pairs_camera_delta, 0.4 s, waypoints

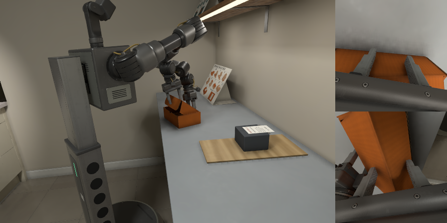R 47 -71 1299, 23 86 45, -89 38 -26, 61. L 162 -4 1383, 17 98 9, 36 2 -93, 60. Base. Camera 490, -8 -95 -31

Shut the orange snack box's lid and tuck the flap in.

R: position x=+7 y=+24 z=+11 grip=-11 | L: position x=+0 y=+0 z=+0 rotation rx=+0.0 ry=+0.0 rz=+0.1 | base forward=+0 left=+0 turn_left=+0.0
